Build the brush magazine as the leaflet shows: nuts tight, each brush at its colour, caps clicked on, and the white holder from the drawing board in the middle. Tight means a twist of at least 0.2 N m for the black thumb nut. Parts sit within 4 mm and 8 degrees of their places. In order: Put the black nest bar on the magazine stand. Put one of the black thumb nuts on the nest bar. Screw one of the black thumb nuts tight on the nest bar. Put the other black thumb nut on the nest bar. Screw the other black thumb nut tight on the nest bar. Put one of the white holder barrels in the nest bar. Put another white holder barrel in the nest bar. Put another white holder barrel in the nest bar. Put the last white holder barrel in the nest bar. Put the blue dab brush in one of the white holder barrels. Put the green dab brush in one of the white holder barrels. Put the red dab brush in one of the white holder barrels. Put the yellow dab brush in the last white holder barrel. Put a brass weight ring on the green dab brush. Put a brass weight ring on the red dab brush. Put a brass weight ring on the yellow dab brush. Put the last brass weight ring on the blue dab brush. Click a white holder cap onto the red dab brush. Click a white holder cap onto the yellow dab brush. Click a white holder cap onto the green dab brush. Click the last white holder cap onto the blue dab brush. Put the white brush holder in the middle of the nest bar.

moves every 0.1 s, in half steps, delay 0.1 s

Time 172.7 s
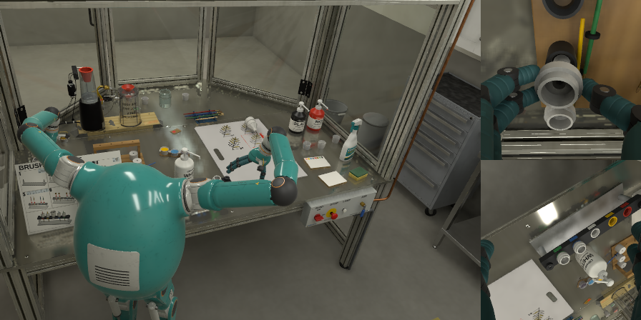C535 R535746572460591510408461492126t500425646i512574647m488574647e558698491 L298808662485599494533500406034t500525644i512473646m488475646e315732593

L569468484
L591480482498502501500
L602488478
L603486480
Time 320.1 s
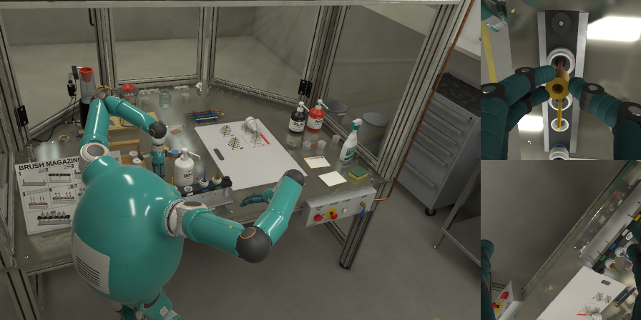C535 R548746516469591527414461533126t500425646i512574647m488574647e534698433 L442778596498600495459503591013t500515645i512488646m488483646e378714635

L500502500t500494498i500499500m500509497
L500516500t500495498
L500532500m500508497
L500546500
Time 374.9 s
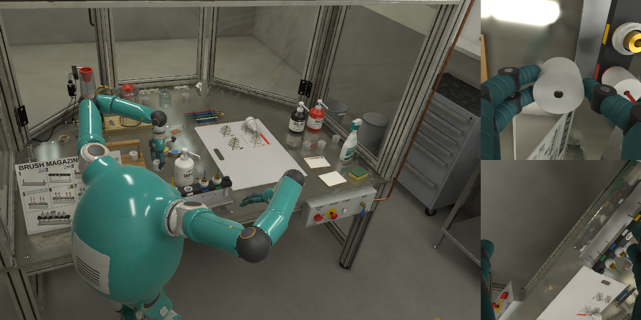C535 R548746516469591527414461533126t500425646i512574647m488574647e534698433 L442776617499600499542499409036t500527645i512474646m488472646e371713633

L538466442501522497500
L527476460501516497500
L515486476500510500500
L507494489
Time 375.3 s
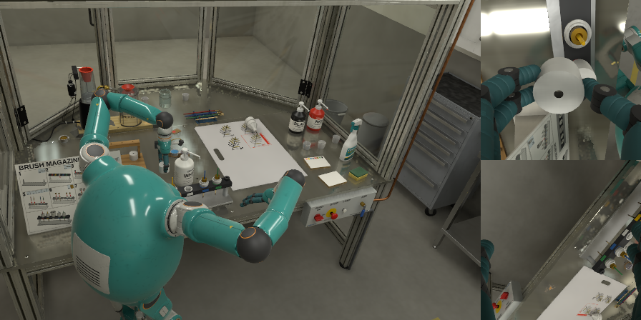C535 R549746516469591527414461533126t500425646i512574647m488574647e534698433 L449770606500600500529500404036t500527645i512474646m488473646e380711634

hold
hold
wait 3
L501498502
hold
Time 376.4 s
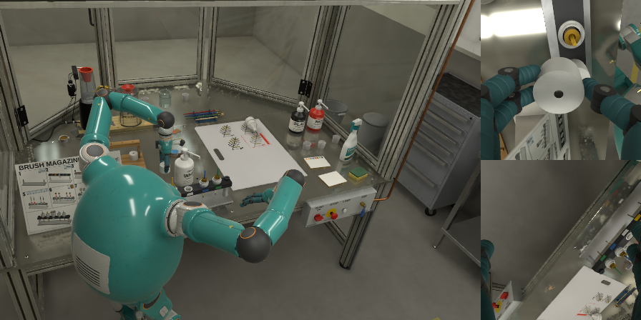C535 R548746516469591527414461533126t500425646i512574647m488574647e534698433 L450769605499600500527500404036t500527645i512474646m488473646e381710634

L535518491
L539528492e547508504
L528542495
L514550498502500499500
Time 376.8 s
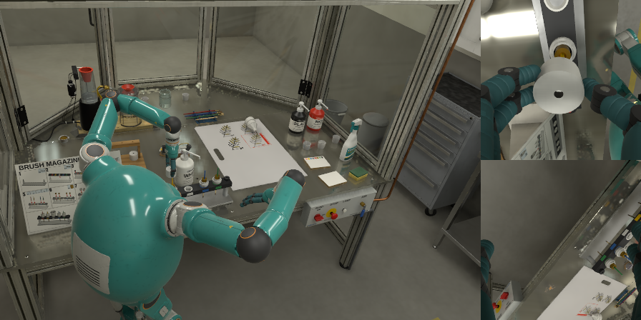C535 R549746516469591527414461533126t500425646i512574647m488574647e534698433 L458775604499600500527500404036t500527645i512474646m488473646e389712635

L504546499t500482494
L499538498
L498526501
L500516500
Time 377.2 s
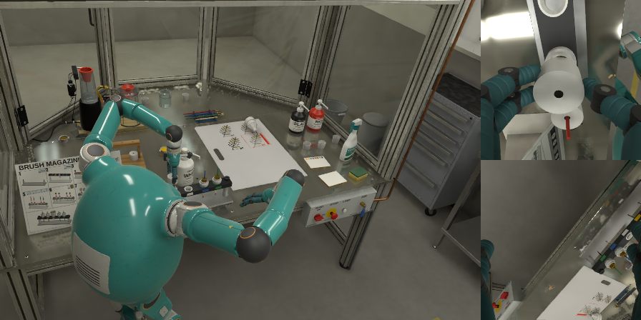C535 R548746516469591527414461533126t500425646i512574647m488574647e534698433 L458784604499600501527501404036t500527645i512474646m488473646e393718636

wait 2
L500500500
hold
L500502500
L500512500
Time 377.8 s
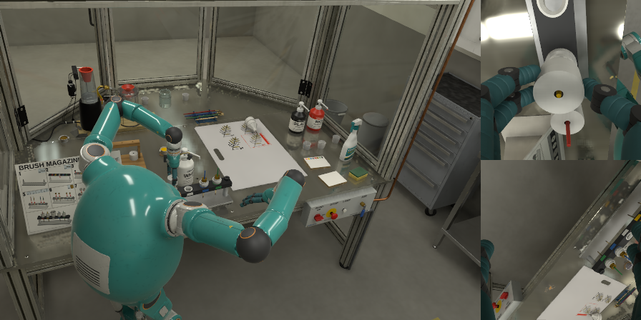C535 R548746516469591527414461533126t500425646i512574647m488574647e534698433 L458786603499600501527501404036t500527645i512474646m488473646e393718636

L502524499
L502530499
L500530500
L500528500
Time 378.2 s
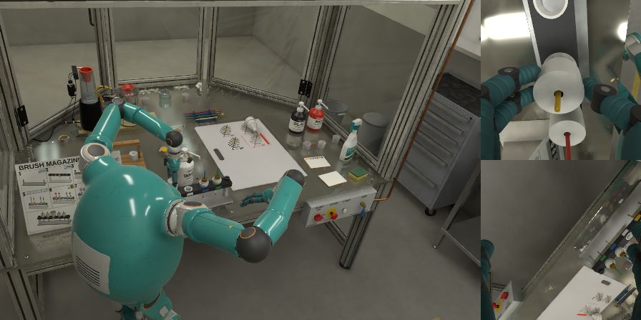C535 R548746516469591527414461533126t500425646i512574647m488574647e534698433 L459791603499600501527501404036t500527645i512474646m488473646e394722637

L499524498
L500518500
L500520500t500478492i500516495m500519494
Lt500475490i500519494m500522493
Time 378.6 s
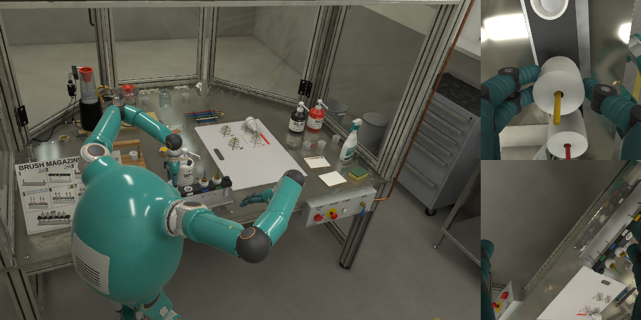C535 R548746516469591527414461533126t500425646i512574647m488574647e534698433 L459794603500600501527501404036t500527645i512474646m488473646e394723637

Lt500470487i500522493m500524493
L500510500
L501506502
L501504502i500523493m500525492
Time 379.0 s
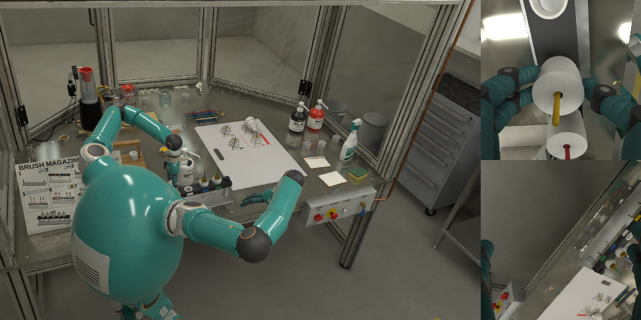C535 R548746516469591527414461533126t500425646i512574647m488574647e534698433 L459794603499600501527501404036t500526644i512474645m488472646e394724637

hold
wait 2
L500496500
L500488500
L500486500t500473489i500521493m500523493
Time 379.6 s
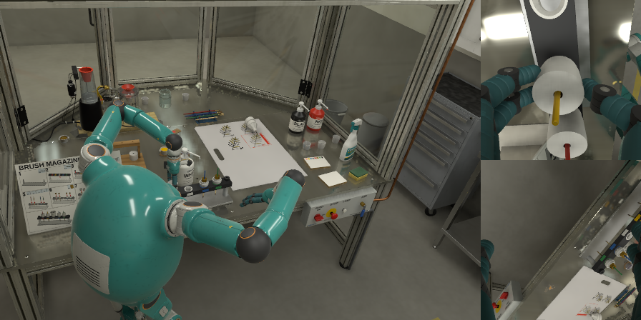C535 R548746516469591527414461533126t500425646i512574647m488574647e534698433 L459793603499600501527501404036t500526644i512474646m488472646e394723637

L500492500t500479492i500516495m500518495
Lt500480493
hold
L501502502
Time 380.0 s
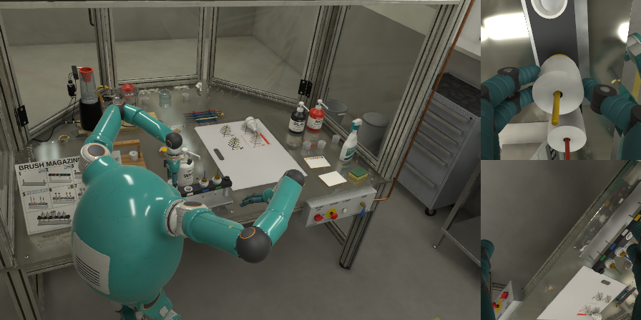C535 R548746516469591527414461533126t500425646i512574647m488574647e533698433 L459792603499600501527501404036t500526644i512474646m488472646e394722637

L500506500
L500512500t500484495i500512497m500513497
Lt500494499i500504499m500505499
Lt500501500i500499500m500499500
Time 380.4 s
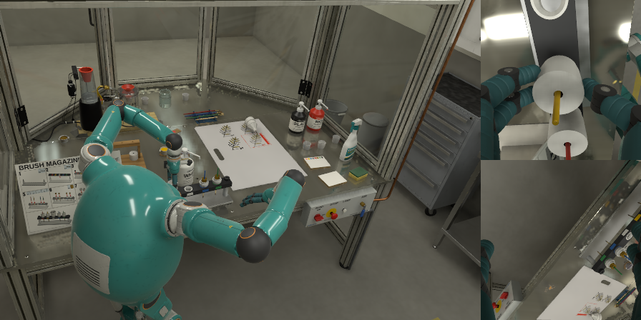C535 R548746516469591527414461533126t500425646i512574647m488574647e534698433 L459794603499600501527501404037t500527645i512473646m488472646e394724637

L500498500t500502500i500498500m500498500
Lt500503500i500497500m500497500
Lt500503500i500496500m500496500
Lt500508500i500493500m500493500
Lt500507500m500495500
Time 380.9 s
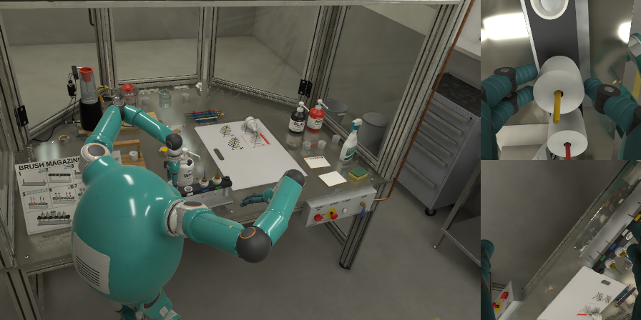C535 R548746516469591527414461533126t500425646i512574647m488574647e534698433 L459793603499600501527501404047t500532645i512469646m488467646e394723637

hold
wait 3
L499502498
hold
hold
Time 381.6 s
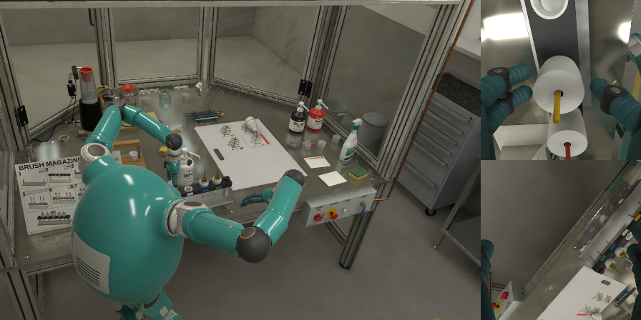C535 R548746516469591527414461533126t500425646i512574647m488574647e534698433 L459793603499600501527501404055t500537645i512465646m488464646e394723637

hold
L500484500e497484499
L500466500e497472497
L500446500
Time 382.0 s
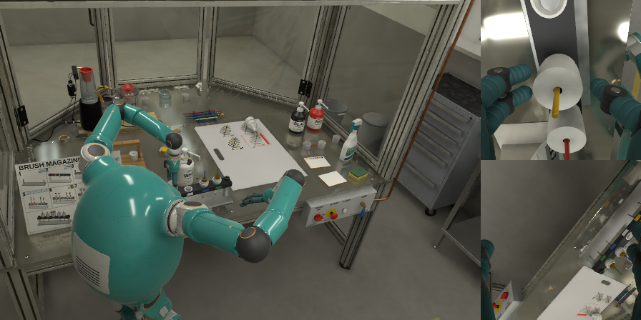C535 R548746516469591527414461533126t500425646i512574647m488574647e534698433 L459790603499600501527501404055t500537645i512465646m488464646e393720637

L497434503t500503501i500496501m500497501
L483430514501492502500
L468438525503484503500m500497500
L451446537506474505500t500501500i500499500
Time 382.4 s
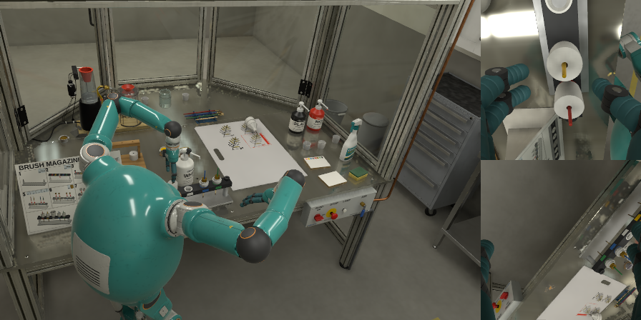C535 R549746516469591527414461533126t500425646i512574647m488574647e534698433 L455776606498600502533502406061t500539646i512461647m488462647e388713635

L437450547506468505500
L431454553506464505500
L431454553508464506500e425472476
L431454553510464505500e430474472
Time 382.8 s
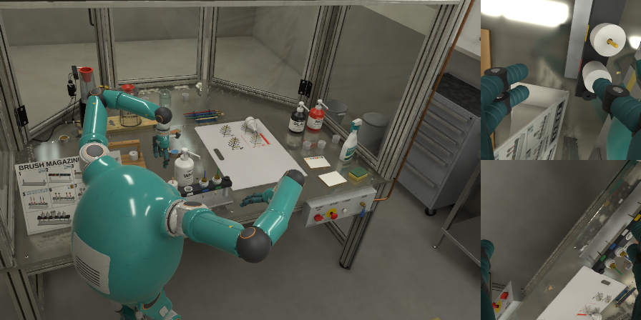C535 R548746516469591527414461533126t500425646i512574647m488574647e534698433 L442766616495600505553507416062t500540646i512461647m488461646e375708633

L433458553510464505500e435482473
L434472550509466503500e443492474
L438484549511466503500e446496475
L443504545515466501500
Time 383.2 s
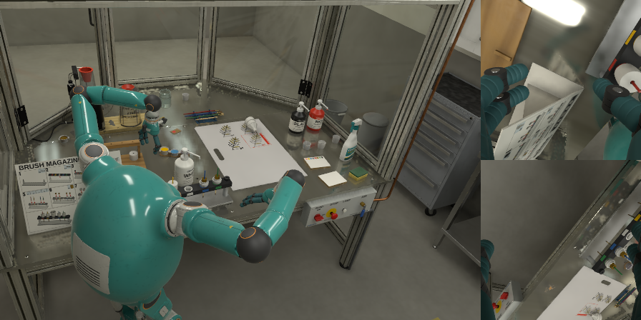C535 R548746516469591527414461533126t500425646i512574647m488574647e534698433 L426758628490599511575515436062t500540646i512461647m488461646e357704625

L450522541515466501500
L452534540517468501500
L452542540517468501500
L453544538518468498500
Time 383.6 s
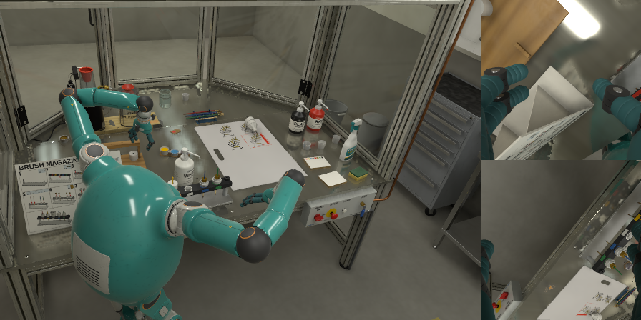C535 R548746516469591527414461533126t500425646i512574647m488574647e533698433 L415765638486597520589522459062t500540646i512461647m488461646e349707621

L455544537520468496500
L453542538520468496500
L454542540518468496500
L454544540520468496500
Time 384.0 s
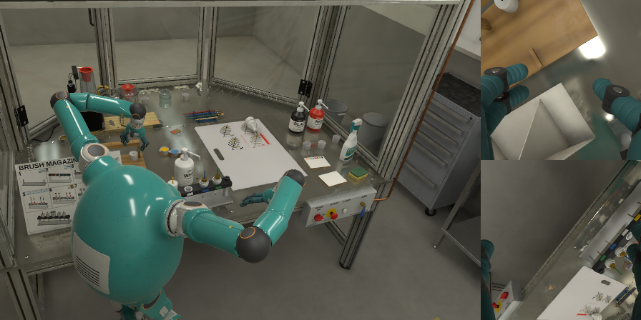C535 R548746516469591527414461533126t500425646i512574647m488574647e533698433 L404774647482594529596523485062t500540646i512461647m488461646e342710617

L453544538520470496500
L453542538519470494500
L453542538520470491500
L453542538522470491500
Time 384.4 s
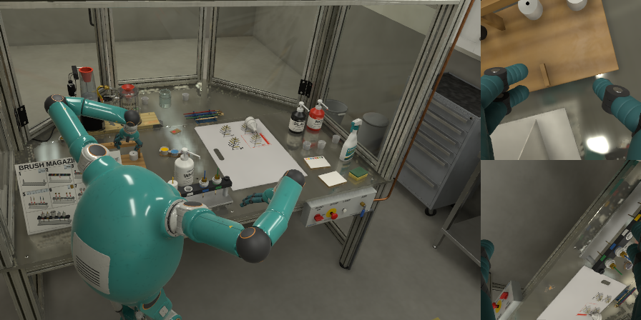C535 R548746516469591527414461533126t500425646i512574647m488574647e533698433 L394784655478590538598519511062t500540646i512461647m488461646e337712614

L453542538520470491500
L454542540520472491500
L454544540522472491500
L458538534520474490500
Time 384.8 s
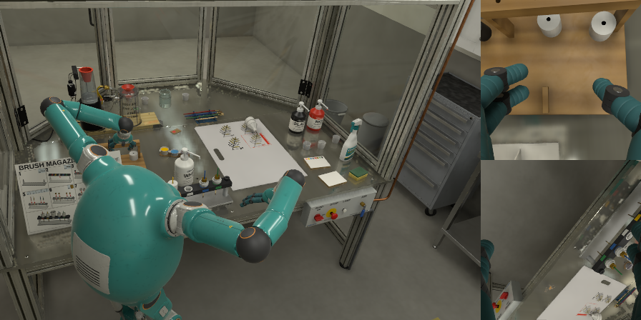C535 R548746516469591527414461533126t500425646i512574647m488574647e533698433 L385792663475585546594510532062t500540646i512461647m488461646e335713612

L463532529516480491500
L475522521513486494500
L485514511508490498500
L495506504
